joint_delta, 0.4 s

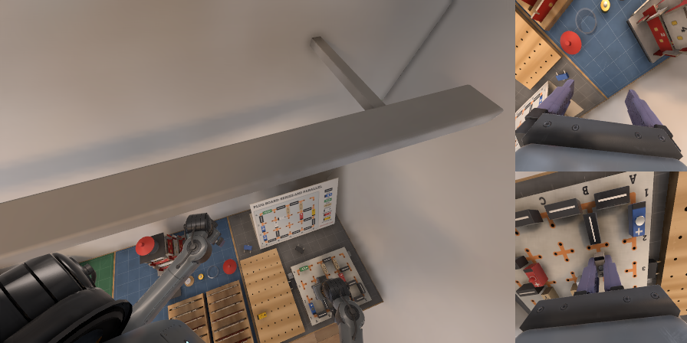R joints -6 14 -17 78 -29 -65 -5, 328 -216 40, 0 0 -100, -77 64 0, 15. L joints -30 0 -3 118 42 -88 -40, 240 280 187, 0 0 -100, 0 100 0, 94. Torso joints 787. Base. Camera 216 35 1020, 42 26 -87, 54 -84 0

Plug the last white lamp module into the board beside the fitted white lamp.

R500501499499501501500512 L500502499502501498501500 B500500500
